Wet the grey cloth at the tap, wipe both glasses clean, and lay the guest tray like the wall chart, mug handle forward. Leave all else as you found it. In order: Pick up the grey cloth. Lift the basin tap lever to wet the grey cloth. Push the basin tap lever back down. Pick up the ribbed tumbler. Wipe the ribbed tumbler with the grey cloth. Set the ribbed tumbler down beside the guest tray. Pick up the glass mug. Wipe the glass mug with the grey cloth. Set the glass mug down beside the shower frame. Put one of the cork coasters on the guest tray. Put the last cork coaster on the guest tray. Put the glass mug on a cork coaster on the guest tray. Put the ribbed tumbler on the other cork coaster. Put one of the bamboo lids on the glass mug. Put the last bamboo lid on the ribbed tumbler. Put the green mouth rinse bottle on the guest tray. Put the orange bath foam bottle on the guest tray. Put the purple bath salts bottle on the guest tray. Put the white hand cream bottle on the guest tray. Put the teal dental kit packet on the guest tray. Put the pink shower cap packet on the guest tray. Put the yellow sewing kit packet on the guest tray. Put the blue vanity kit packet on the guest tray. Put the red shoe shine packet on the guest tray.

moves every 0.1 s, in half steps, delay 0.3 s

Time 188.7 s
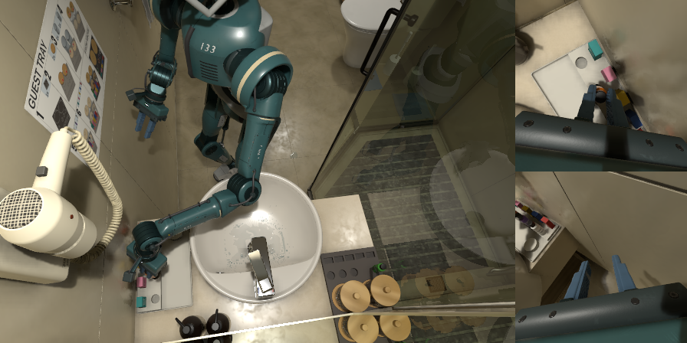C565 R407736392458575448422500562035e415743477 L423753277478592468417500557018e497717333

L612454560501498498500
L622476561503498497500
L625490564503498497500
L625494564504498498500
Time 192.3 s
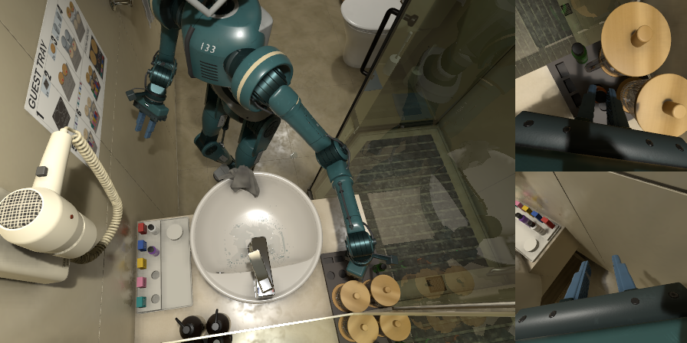C565 R407736392458574448422500562035e415742477 L593757278534592480449500414018e566716364

L501504498
L503504500
L500508500
L500510500
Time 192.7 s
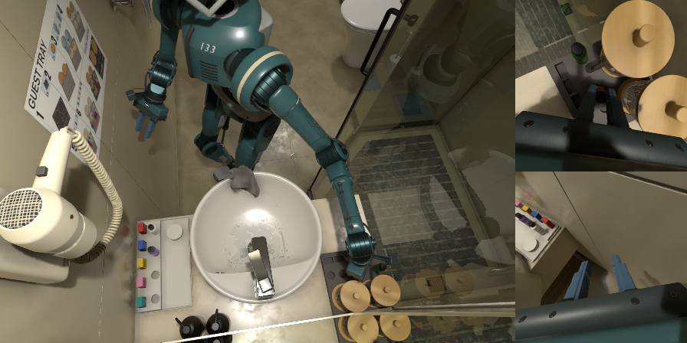C565 R407736392458574448422500562035e415742477 L594758278534592480449500414018e566717364

L500508500
hold
L499500502
hold
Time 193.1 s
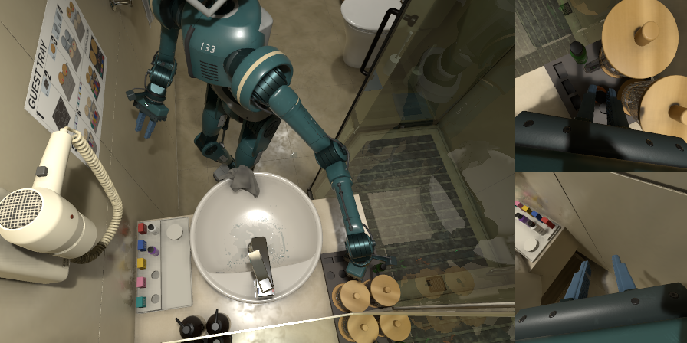C565 R407736392458574448422500562035e415742477 L594759278534592480449500414018e566717363

L500500500500500500510
L500500500500500500508
hold
hold
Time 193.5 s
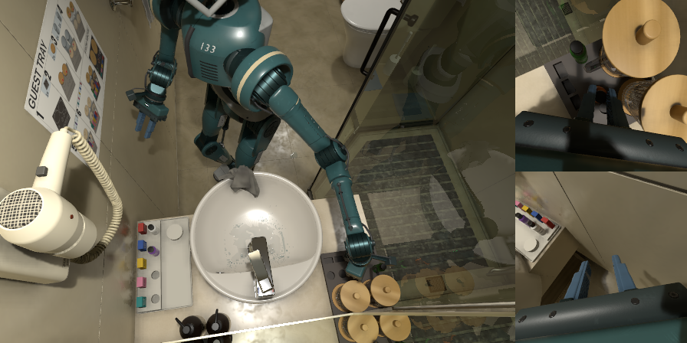C565 R407736392458574448422500562035e415742477 L594760278534592480449500414018e566717364

L499496502
L486476509500508500500
L469456521498518499500
L437450535498532499500
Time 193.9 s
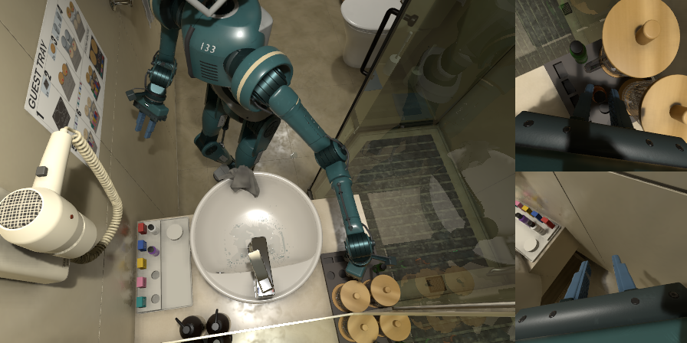C565 R407736392458574448422500562035e415742477 L594759278534592480449500414026e566717364

L408458547500544500500e514510560
L390470550500550500500e510510559
L379482548500552500506e503510551
L373490546502554501500
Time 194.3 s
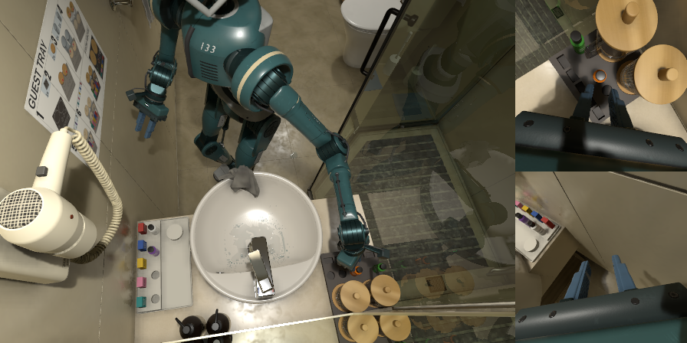C565 R407736392458574448422500562035e415742477 L584751284530591473435500424026e568718370

L371494544502554501500
L371494544500552500500
L371494544500552500500
L370494540502550501500e502498494
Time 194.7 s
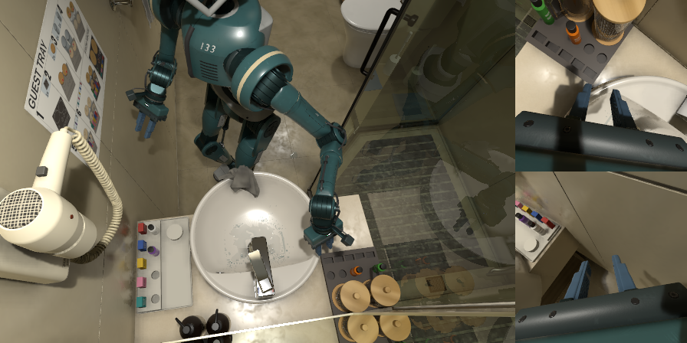C565 R407736392458574448422500562035e415742477 L558747294518591464411500455032e569721381

L366496535502548501500e500496473
L363498526502546501500e492498451
L363498521500544503500
L362498512499540502500
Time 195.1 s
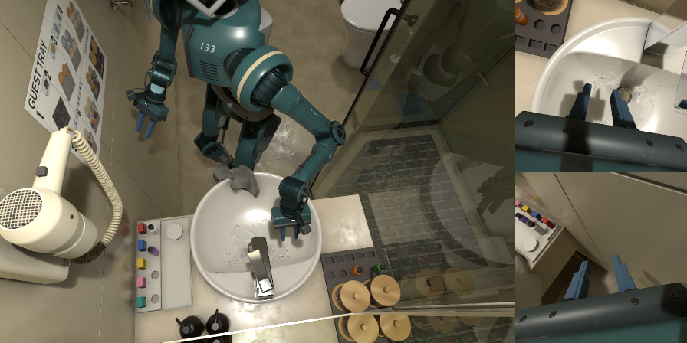C565 R407736392458574448422500562035e415742477 L530746304505592460400501490032e569721384

L363500505500536500500
L364502498502530501500
L362504491502528501500
L363504484502524501500
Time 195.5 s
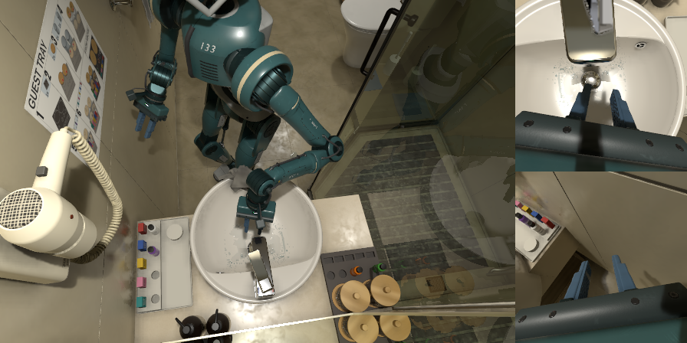C565 R407736392458574448422500562035e415742477 L501746308492591460402501521032e565721371

L365504478502522501500
L366506474499520502500
L368506472499518502500
L368506472502516501500
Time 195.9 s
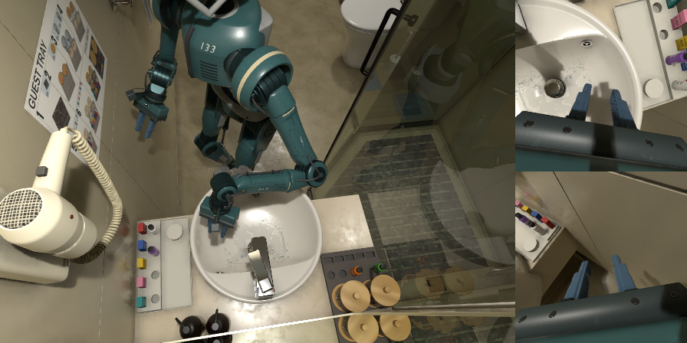C565 R407736392458574448422500562035e415742477 L472747306485592464408501539032e549722350

L366506471502516501500
L369508471499516502500
L379510471499512502500
L412520476499506502500
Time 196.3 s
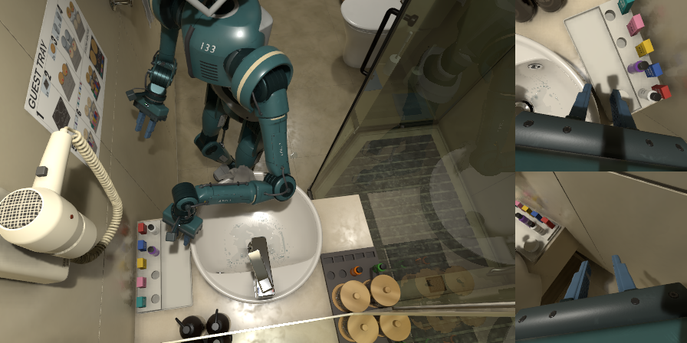C565 R407736392458574448422500562035e415742477 L444749300481592467414500550032e524724340

L448530484
L478524492499502502500
hold
hold
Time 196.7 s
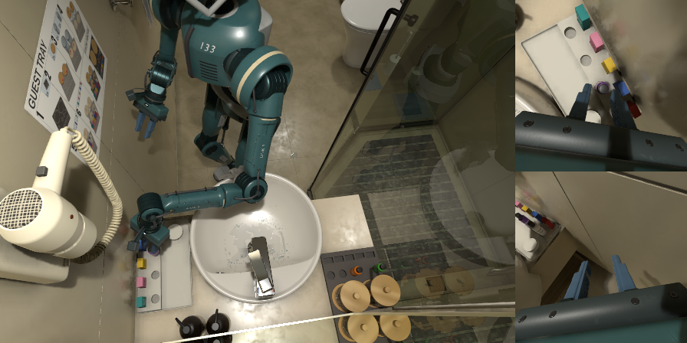C565 R407736392458574448422500562035e415742477 L422752295478592468417500556032e502723337

hold
L498514499
L498528499
L499536502
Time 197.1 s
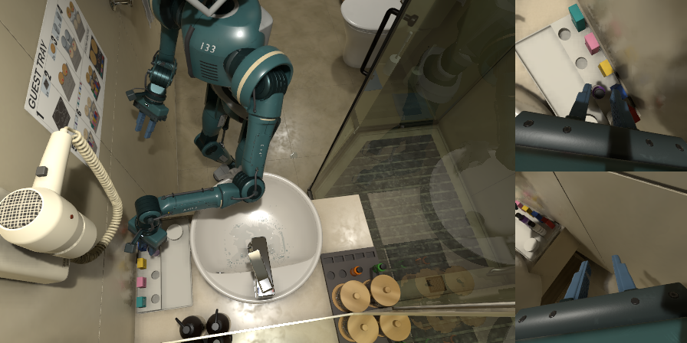C565 R407736392458574448422500562035e415742477 L420754295478592468418500557032e500723338

L499532502
L500520500
L500506500
hold
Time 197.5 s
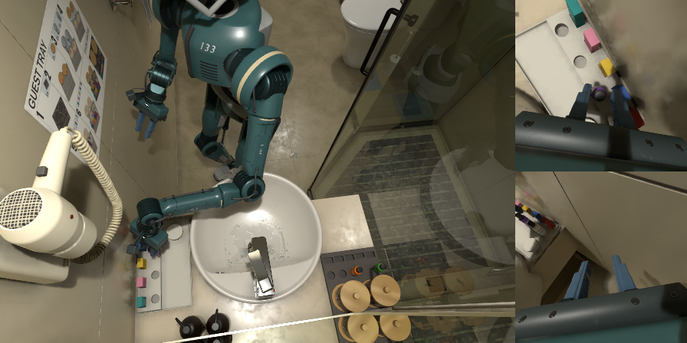C565 R407736392458575448422500562035e415742477 L420760295478592468418500557032e500724339

L500498500500500500494
hold
L500500500500500500494
L500500500
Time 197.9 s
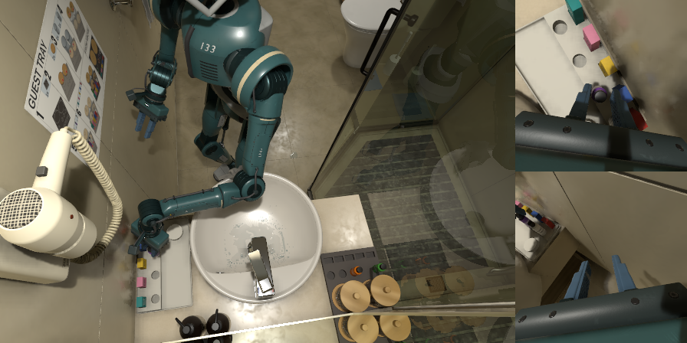C565 R407736392458574448422500562035e415742477 L420762295478592468418500557031e500725340

L500500500500500500494
hold
hold
L500500500500500500494
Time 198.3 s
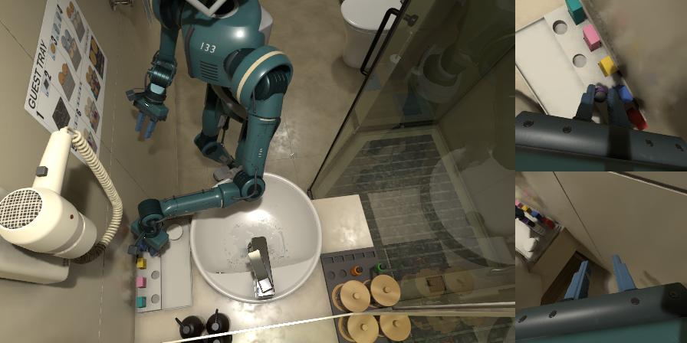C565 R407736392458574448422500562035e415742477 L420762295478592468418500557019e500725340

L500494500
L500470500
L500448500
L500460500
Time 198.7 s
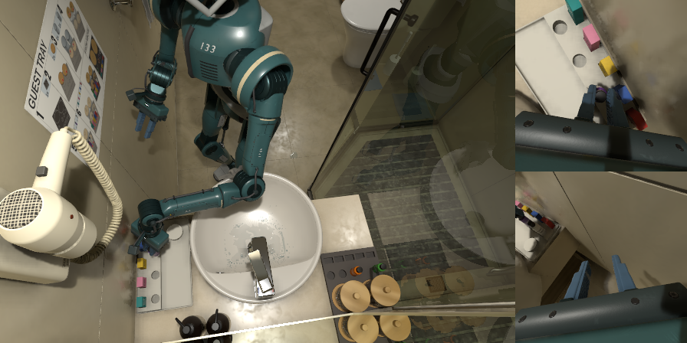C565 R407736392458574448422500562035e415742477 L420762295478592468418500557018e500725340

hold
hold
hold
L520468507
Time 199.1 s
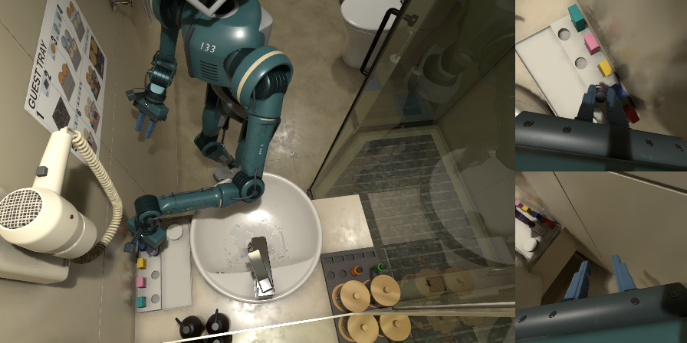C565 R407736392458574448422500562035e415742477 L420754295478592468418500557018e500723338

L546436514
L577424522500502500500
L598432530501506498500
L616450535501510498500
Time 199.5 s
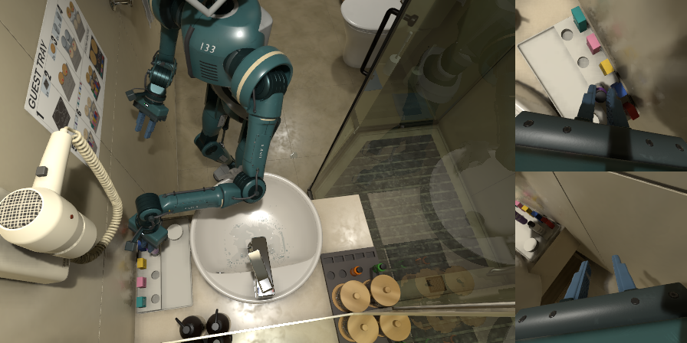C565 R407736392458575448422500562035e415742477 L423749296477592468418500557018e501723338

L626470535501512498500
L629484535501514498500e637480516
L626490535500514497500e649456518
L621490534500512497500
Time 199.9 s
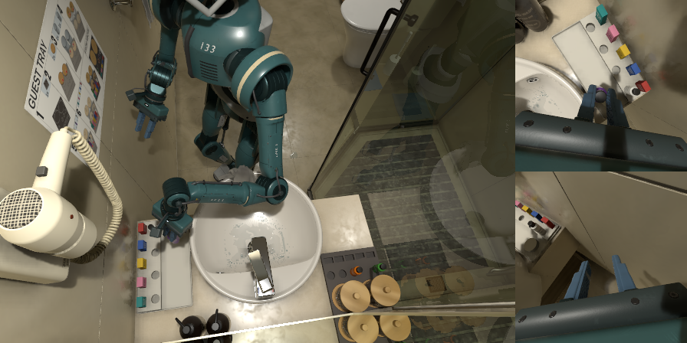C565 R407736392458575448422500562035e415742478 L444737302475592469421500561018e518722336

L618490532501510498500
L621492526501504498500e592500586
L629492519501496498500e573520608
L637494508501484498500
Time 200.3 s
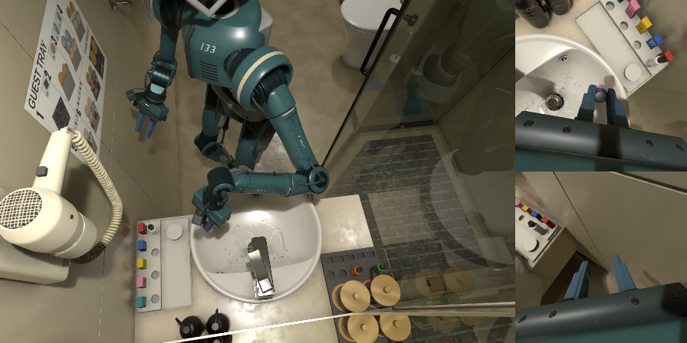C565 R407736392458575448422500562035e415743477 L470734310473592471427500569018e548715341

L640498495500474497500
L639502483501464496500e546494590
L637502474500454497500e536486574
L628502466500448497500e518496553
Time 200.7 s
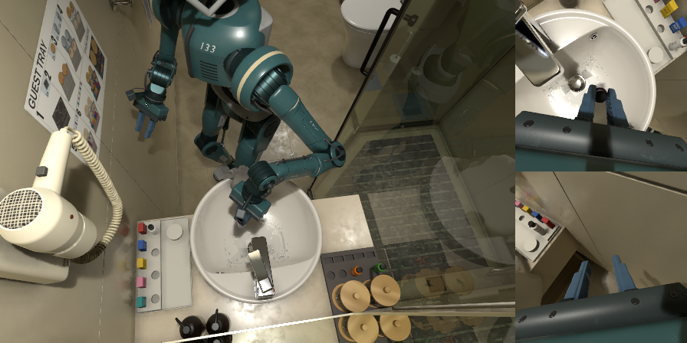C565 R407736392458574448422500562035e415742477 L498732312474592470423499564018e565717363

L616506461501444498500e504504532
L605508456500442500500e499504513
L596508454500440500500
L590506454498442499500
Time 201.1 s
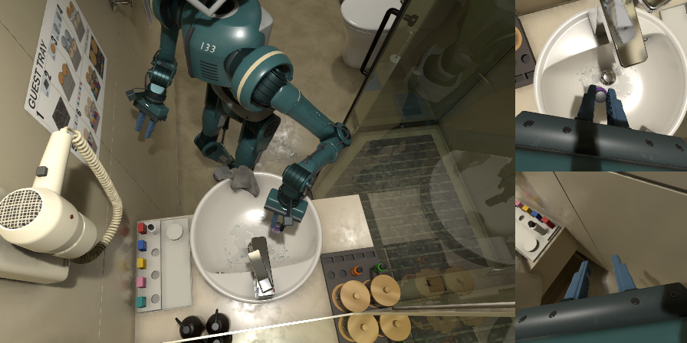C565 R407736392458574448422500562035e415742478 L525732306487592464406500535018e571717379

L588506454500442497500
L586508456501442498500
L583508456500442500500
L582510458498442499500
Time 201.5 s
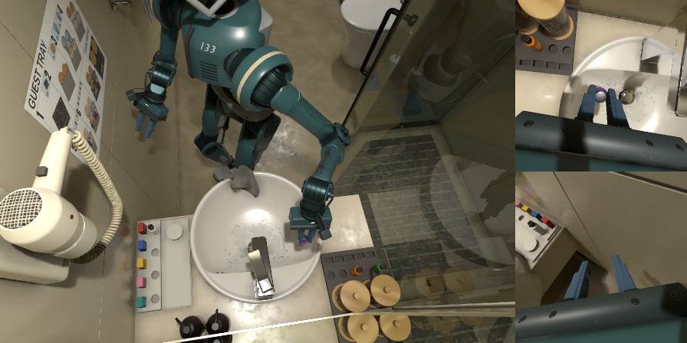C565 R407736392458575448422500562035e415742477 L546733296503592461400500493018e571718379

L581514459498442499500
L578524459500442500500
L573536462500442500500
L564552469500444497500e488496468
